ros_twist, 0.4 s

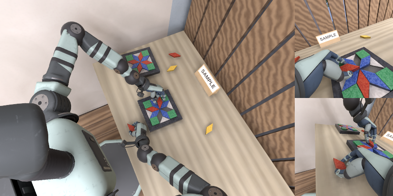R 280 67 16, -33 49 -81, 83 56 0, 15, tips 12 20 105, 13 59 105, 5 37 62, -8 34 56. L 471 101 47, -11 -58 -81, -98 19 0, 14, tips 13 -21 104, 13 -56 105, 5 -38 52, -8 -36 47. Base. Camera 234 -135 906, 21 31 -93, 83 -56 0

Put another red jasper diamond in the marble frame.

right_twist: {linear: {x: 0.000, y: 0.000, z: 0.000}, angular: {x: 0.00, y: 0.00, z: 0.00}}
right_gripper: {position: 0.000}
right_thumb: {thumb_x: 0.003, thumb_y: 0.026, thumb_z: -0.007}
right_index: {index_x: 0.003, index_y: -0.026, index_z: -0.007}
right_middle: {middle_x: 0.001, middle_y: -0.001, middle_z: -0.008}
right_ring: {ring_x: 0.000, ring_y: 0.000, ring_z: -0.009}
left_twist: {linear: {x: 0.000, y: 0.000, z: -0.005}, angular: {x: 0.00, y: 0.00, z: 0.00}}
left_gripper: {position: 0.000}
left_thumb: {thumb_x: 0.000, thumb_y: 0.000, thumb_z: 0.000}
left_index: {index_x: 0.000, index_y: 0.000, index_z: 0.000}
left_middle: {middle_x: 0.000, middle_y: 0.000, middle_z: 0.000}
left_ring: {ring_x: 0.000, ring_y: 0.000, ring_z: 0.000}
cmd_vel: {linear: {x: 0.000, y: 0.000}, angular: {z: 0.000}}
